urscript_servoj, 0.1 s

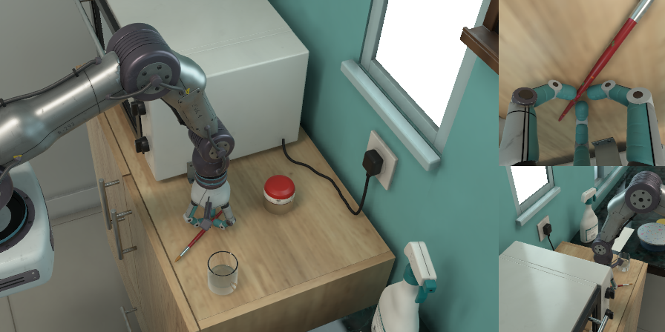R joints -4 62 98 21 -119, 443 27 -1, -1 0 -100, -54 84 0, 15, tips 0 -14 111, 12 7 111, -12 7 111. Torso joints 665. Camera 135 -741 1030, 31 62 -72, 91 -41 4
servoj([-0.0669, 1.0795, 1.7057, 0.3633, -2.0690])
rq_move(224)
set_thumb([0.000, -0.014, 0.111])
set_index([0.012, 0.007, 0.111])
set_middle([-0.012, 0.007, 0.111])
set_torso([0.665])

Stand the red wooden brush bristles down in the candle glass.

servoj([-0.0669, 1.0835, 1.7047, 0.3609, -2.0691])
rq_move(239)
set_thumb([0.000, -0.010, 0.111])
set_index([0.008, 0.005, 0.111])
set_middle([-0.008, 0.005, 0.111])
